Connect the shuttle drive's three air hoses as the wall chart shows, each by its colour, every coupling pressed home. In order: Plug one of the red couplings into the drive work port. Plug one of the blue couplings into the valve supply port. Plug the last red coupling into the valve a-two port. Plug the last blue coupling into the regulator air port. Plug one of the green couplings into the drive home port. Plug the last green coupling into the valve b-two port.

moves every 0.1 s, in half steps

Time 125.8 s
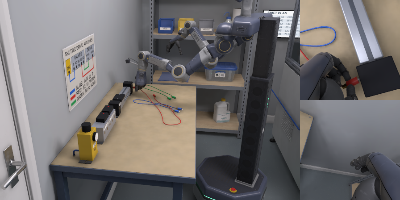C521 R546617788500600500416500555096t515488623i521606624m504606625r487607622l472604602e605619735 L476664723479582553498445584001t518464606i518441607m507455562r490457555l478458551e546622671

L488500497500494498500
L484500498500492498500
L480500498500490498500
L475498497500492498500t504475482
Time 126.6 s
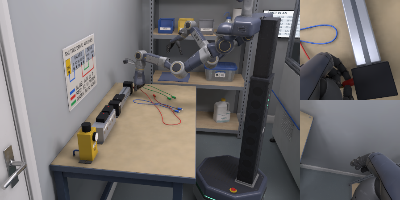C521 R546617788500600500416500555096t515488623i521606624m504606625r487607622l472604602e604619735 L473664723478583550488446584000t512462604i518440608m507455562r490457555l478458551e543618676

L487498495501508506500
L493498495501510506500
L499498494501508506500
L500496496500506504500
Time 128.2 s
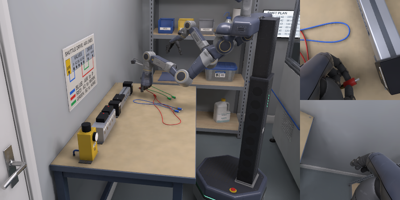C521 R545617788500600500416500555096t515488623i521606624m504606625r487607622l472604602e605619735 L485665720478582552496446584001t515463605i518441607m507454561r490456554l478457550e551628667

hold
L510498503492498501500
L517500504482496504500
L521504508475494507500
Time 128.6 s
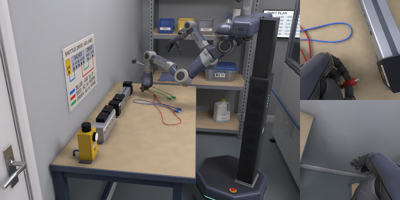C521 R545617788500600500416500555096t515488623i521606624m504606625r487607622l472604602e605619735 L486665721476585547495451587001t515463605i518441607m507454562r490456555l478457550e550628668

L525506509468492505500
L527506509466490506500
L527506509467490508500
L527506507467490508500
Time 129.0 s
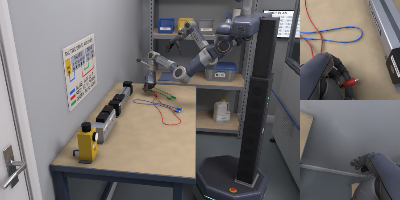C521 R545617788500600500416500555096t515488623i521606624m504606625r487607622l472604602e605619735 L491667722470593523491474596001t515463605i518441607m507454562r490456555l478457550e549626676

L527506507467492508500
L523508508469492507500
L515510506472492505500
L490516501482496504500
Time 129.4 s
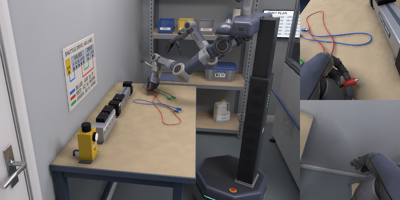C521 R545617788500600500416500555096t515488623i521606624m504606625r487607622l472604602e605619735 L495669722465593498485496599001t515463605i518441607m507454562r490456555l478457550e549623686

L465522494492498501500t501489494m500501501r500501500l501501501
L461520492t502487493i503513493
L471512495t501489494i502511494
L486506498t501496498i500504498m500499500r500499500l500499500
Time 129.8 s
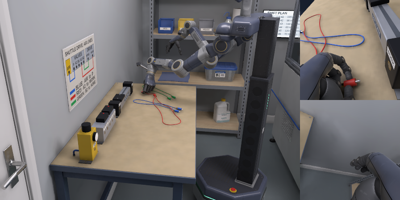C521 R545617788500600500416500555096t515488623i521606624m504606625r487607622l472604602e605619735 L487674721465593494484500599000t513463605i522441607m507455562r490457556l478458551e548619691

Lt501501500i497499500m500499499
L504498500500500502500t502502500i499498500l500499499
Lt501504502i499497500
Lt501505501i499496499
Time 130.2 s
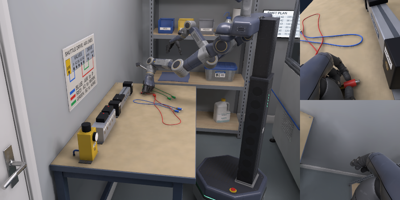C521 R545617788500600500416500555096t515488623i521606624m504606625r487607622l472604602e605619735 L487674721464593494484500599004t515466605i518439608m507454562r490456555l478457550e548619691

Lt501508500i499493500m500501505r500502503l500500503
Lt502506500m500502508r500504505l500502504
Lm500500507r500502504l501502504
Lm500500506r500502504l501503505
